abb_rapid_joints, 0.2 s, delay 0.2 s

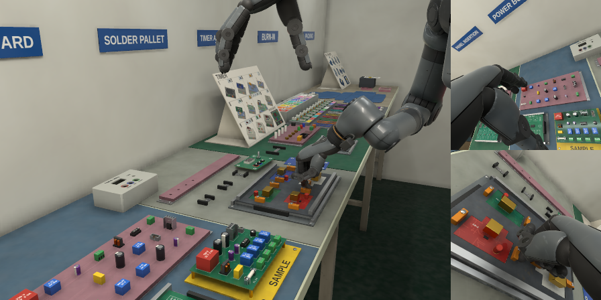R joints -9 34 -48 125 -22 -92 81, 385 -178 30, -3 -6 -100, 86 -51 0, 0, tips 43 82 85, 24 50 121, 6 36 73, -12 33 68. L joints 54 64 -37 132 57 -95 68, 533 142 362, 0 0 -100, -100 0 0, 96, tips 17 13 122, 29 -106 123, 6 -107 125, -18 -107 121. Torso joints 709. Base. Camera 577 711 401, 3 -95 -30, -100 -3 -1
T_ROB_R: MoveAbsJ [-8.9,33.6,-48.0,124.8,-22.3,-91.7,80.6], vmax, fine, tool0;
T_ROB_R: g_MoveTo 0.0;
T_ROB_R: Set_thumb [42.7,81.8,85.5];
T_ROB_R: Set_index [23.8,50.0,121.4];
T_ROB_R: Set_middle [5.6,36.4,72.7];
T_ROB_R: Set_ring [-12.4,33.3,67.7];
T_ROB_L: MoveAbsJ [54.0,64.3,-36.7,132.0,57.0,-95.2,67.8], vmax, fine, tool0;
T_ROB_L: g_MoveTo 96.0;
T_ROB_L: Set_thumb [16.9,12.6,122.0];
T_ROB_L: Set_index [29.1,-106.0,123.5];
T_ROB_L: Set_middle [5.6,-106.9,124.6];
T_ROB_L: Set_ring [-18.0,-107.0,121.0];
Set_torso [708.7];
Set_base [0.0,0.0,0.0];

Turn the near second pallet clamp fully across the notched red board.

T_ROB_R: MoveAbsJ [-6.5,31.1,-48.7,122.5,-22.1,-92.4,80.3], vmax, fine, tool0;
T_ROB_R: Set_thumb [42.3,82.4,85.5];
T_ROB_R: Set_index [23.8,45.1,118.6];
T_ROB_R: Set_middle [5.6,36.3,72.7];
T_ROB_R: Set_ring [-12.8,33.2,67.8];
T_ROB_L: MoveAbsJ [54.1,64.1,-36.9,131.8,57.0,-95.3,67.8], vmax, fine, tool0;
Set_base [-0.1,0.0,-0.1];
